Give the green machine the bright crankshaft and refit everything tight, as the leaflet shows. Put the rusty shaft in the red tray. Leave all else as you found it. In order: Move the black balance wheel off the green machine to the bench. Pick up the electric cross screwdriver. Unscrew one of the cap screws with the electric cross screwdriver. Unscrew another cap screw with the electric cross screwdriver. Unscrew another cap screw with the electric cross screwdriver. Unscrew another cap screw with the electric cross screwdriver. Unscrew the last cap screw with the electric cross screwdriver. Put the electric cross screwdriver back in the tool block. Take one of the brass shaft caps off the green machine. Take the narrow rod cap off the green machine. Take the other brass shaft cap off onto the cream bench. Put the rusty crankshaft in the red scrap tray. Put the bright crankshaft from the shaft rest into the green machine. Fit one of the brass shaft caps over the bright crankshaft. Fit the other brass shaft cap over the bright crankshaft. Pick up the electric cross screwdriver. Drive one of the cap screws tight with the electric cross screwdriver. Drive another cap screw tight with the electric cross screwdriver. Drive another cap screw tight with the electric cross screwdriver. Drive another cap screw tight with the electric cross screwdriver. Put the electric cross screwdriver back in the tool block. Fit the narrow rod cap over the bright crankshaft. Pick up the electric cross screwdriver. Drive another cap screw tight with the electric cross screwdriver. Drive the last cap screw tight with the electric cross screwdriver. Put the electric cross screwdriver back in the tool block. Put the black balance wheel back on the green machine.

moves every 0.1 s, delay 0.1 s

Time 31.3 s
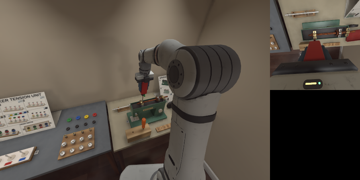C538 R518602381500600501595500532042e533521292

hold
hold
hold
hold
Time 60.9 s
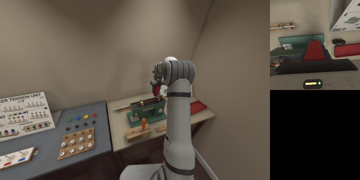C538 R550636415500600500595500532042e544542329

R504497490
R502498494
hold
R500499499
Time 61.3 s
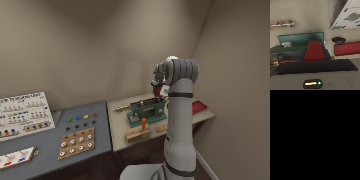C538 R551636413500600500595500532042e544541327

hold
hold
hold
R497498509
R494494516
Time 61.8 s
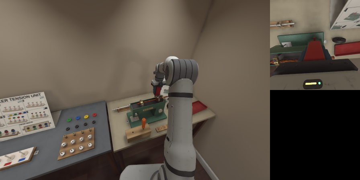C538 R551635414500600500595500532042e544541328

R494480515
R496464506
R496446495
R492439488
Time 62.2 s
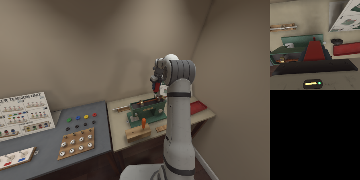C538 R549623417500600500595500532042e543540327

R486438480
R480444470
R474455459
R469467452
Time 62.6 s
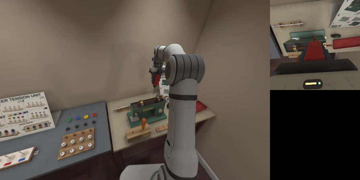C538 R543603408500600500595500532042e541533318

R465481447
R463492445
R463501443
R463506443
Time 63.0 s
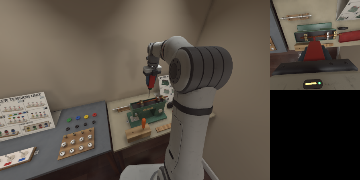C538 R529596387500600500595500532042e536523298

R463508444
R463510444
R463515445
R465521447
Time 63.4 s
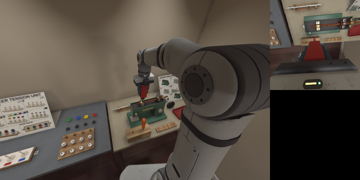C538 R514600364500600500595499532042e535518279

R468531453
R473541460
R479552470
R486558479
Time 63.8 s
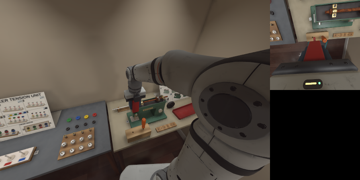C538 R501617345500600500595499532042e536517269

R492552488
R497538494
R499520498
R500507499500499500500
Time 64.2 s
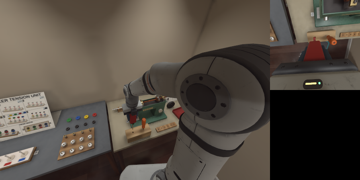C538 R499633342500600500595500532042e532518275

R500500500
hold
R500500500
R501506498
R502512497
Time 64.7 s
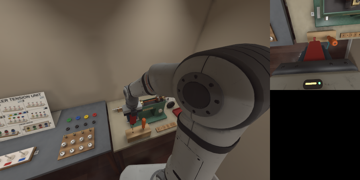C538 R499633342500600500594500533042e532518276

R501514498
R500514499
R500517500
R500520500
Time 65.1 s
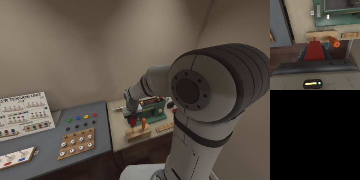C538 R499640341500600500594500533042e530519280

R500523500
R500525500
R500525500
R500521500
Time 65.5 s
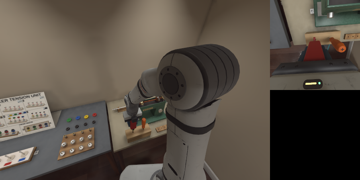C538 R499650341500600500594500533042e526521288

R500511500
R500503500
hold
hold
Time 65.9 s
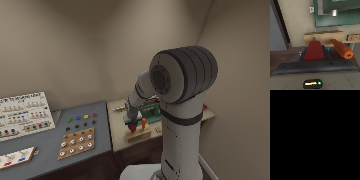C538 R499655341500600500594500533042e524522291

R500500500500500500528
hold
hold
hold
hold
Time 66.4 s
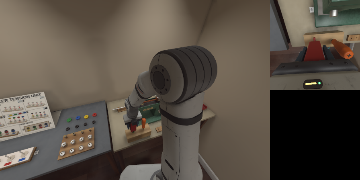C538 R499655341500600500594500533062e524522291

hold
hold
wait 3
R500490500
R500481500
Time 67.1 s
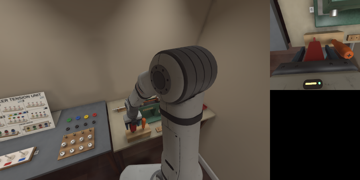C538 R499655341500600500594500533070e525521290

R500473500
R500470500
R500468500
R501468500500500500496
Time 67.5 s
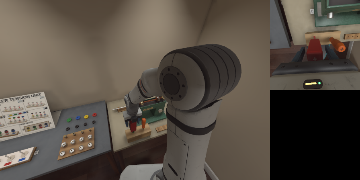C538 R499645341500600500594500533070e528519283

R505466504
R510465509500497500500
R521472519500487500500
R531483529500477500500
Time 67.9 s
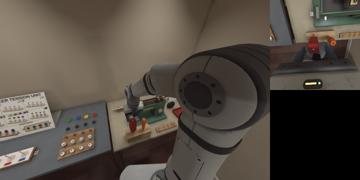C538 R501631343500600500594500534066e533518275

R540493538500471499500
R545497542500469499500
R547498543500469499500
R547499544500469499500
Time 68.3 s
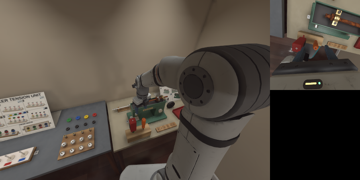C538 R518626359500600500571501570066e535519283

R547499544501469499500
R547499544501469499500
R547499544501469499500
R547500544501469499500
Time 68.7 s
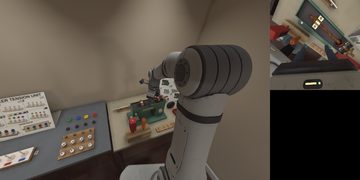C538 R537626376500600500535500594066e539523297

R547500544500469499500
R546500543500469499500
R540502538501472499500
R531505530501477500500
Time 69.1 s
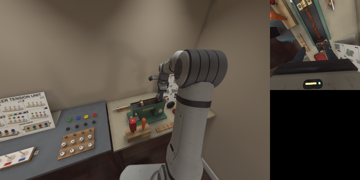C538 R556625394500600499492501600066e546529311

R519510518501482500500
R510514510501486499500
R504511503501492499500
hold
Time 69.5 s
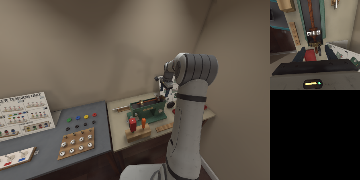C538 R563630401500600500469500595066e548533316

R500501500500500500500
hold
hold
R499508500
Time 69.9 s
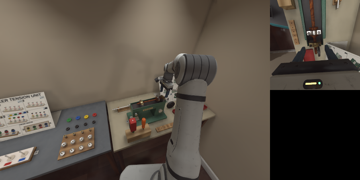C538 R563630401500600500468500595066e548533317

R499517500
R499523500
R500521500
R500513500
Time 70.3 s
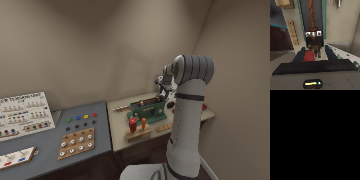C538 R563637401500600500468500595066e549535320

R500505500
hold
R500499499500500500471
hold
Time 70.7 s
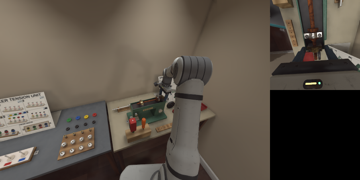C538 R563639401500600500468500595066e549536320

R500500500
hold
hold
hold
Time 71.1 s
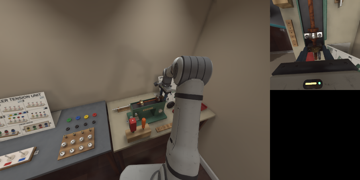C538 R563639401500600500468500595049e549536320

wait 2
R500493500
R500486499500501500500
R502479497500506500500
R506479493500513500500
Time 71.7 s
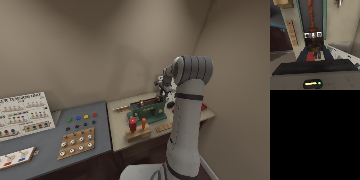C538 R563636400500600500469500595049e548534318

R516488482500520500500
R527501469500526500500
R533515461500533500500
R533526460500538500500
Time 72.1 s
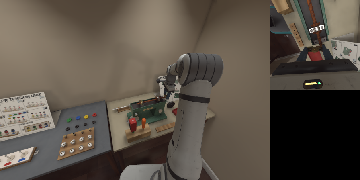C538 R570633392500600500499500600049e551530311

R527539467499540500500
R521550476499540500500
R513560486500539500500
R507566493500538500500
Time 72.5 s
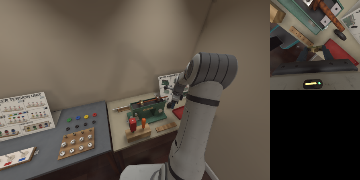C538 R581650380500600500553500585049e557533314

R502569497500537500500
R501568499500536500500
R500559500501531500500
R500547500501524500500
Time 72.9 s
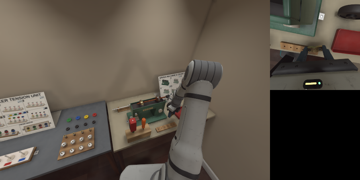C538 R582678378500600499588500547049e563545328

R500533500500513500500
R500521500500505500500
R500510500
hold
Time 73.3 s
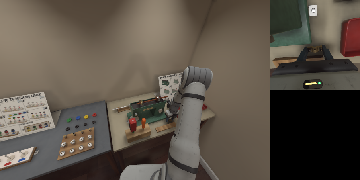C538 R582691378500600500595500532049e565552334

hold
hold
R500501500500500500517
hold
hold
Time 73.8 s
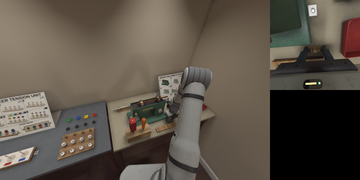C538 R582691378500600500595500532050e565552334

hold
R499500499
hold
hold
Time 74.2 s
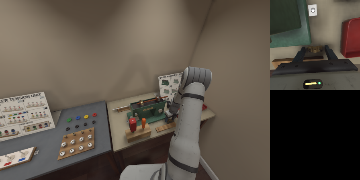C538 R582691378500600500595500532066e565552334

hold
R500488500
R500475500500498500500
R500460500500490500500
R500451499500481500500
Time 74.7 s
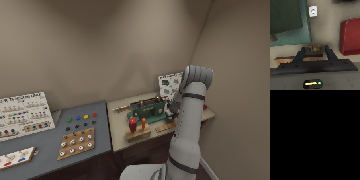C538 R582684378500600500594500534066e563546329

R500443500500474500500
R499439500500471500500
R496438502500469499500
R492438504500468499500
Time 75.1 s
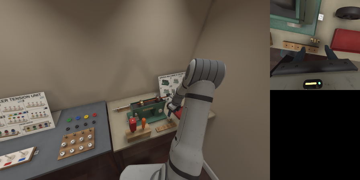C538 R581661378500600500576500566066e558534315

R485441508499466500500
R479445512499465500500
R471452518500464500500
R463458522500464500500
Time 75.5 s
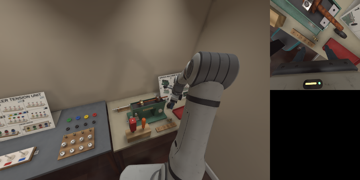C538 R575637382500600500536500593066e551528306

R457466526500465500500
R454474528500468500500
R459485524500473500500
R469494519500479500500
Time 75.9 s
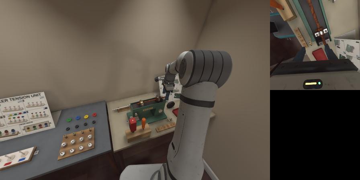C538 R560625391501600500494500600066e546528307

R482506511500485501500
R492514505500489501500
R498511501500493500500
hold
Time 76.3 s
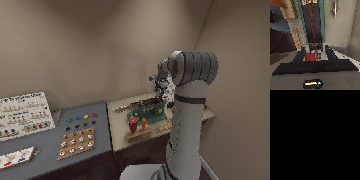C538 R551627397500600500469500595066e543530312

R500500500
hold
R500502500
R500509500
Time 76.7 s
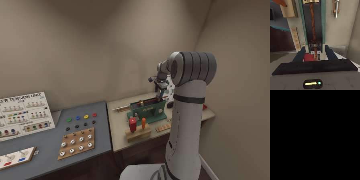C538 R551628397500600500468500595066e543530312

R500518499
R500523500
R500521500500501501500
R500513500
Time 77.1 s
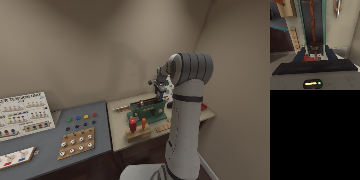C538 R551635397500600500468500595066e543531314

R500505499500500500500
hold
R500499500500500500471
hold
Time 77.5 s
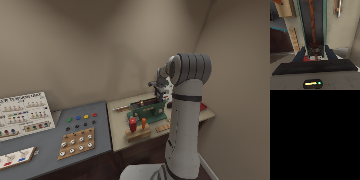C538 R551637397500600500468500595066e544532316

hold
hold
hold
hold
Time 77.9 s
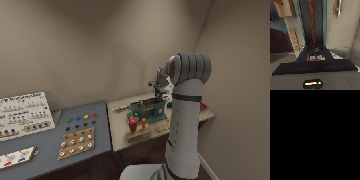C538 R551637397500600500468500595050e544532316

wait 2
R500493500
R500485500500501500500
R500474500500510500500
R500463499501522500500
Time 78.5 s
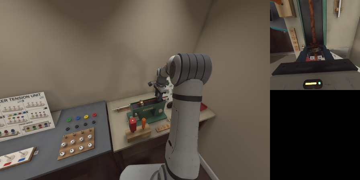C538 R551635396500600500469500595049e543531313

R501470495500531500500
R503478493499536500500
R505491485499539500500
R508505478500539501500
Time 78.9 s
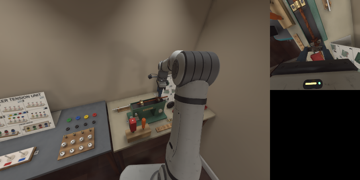C538 R552623395500600500514500599049e543528308

R510519474500539501500
R511527473500539500500
R510532473499539500500
R508533475500539500500
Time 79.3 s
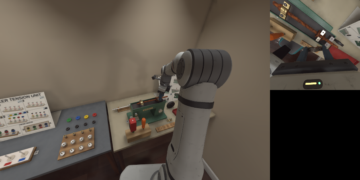C538 R555630386499600500559500581049e544526305

R508532479500537500500
R506531483500533500500
R505532485499522500500
R505536487500511500500
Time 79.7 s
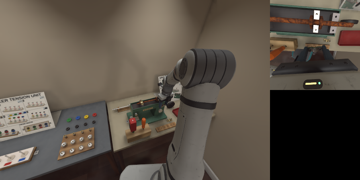C538 R558644376500600500593500537049e546527306

R505547488
R504559489500501500500
R503567493
R501566497
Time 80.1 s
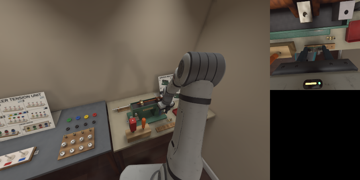C538 R560665371500600500595501532049e550534318

R500557499
R500545499
R500531500
R500521500
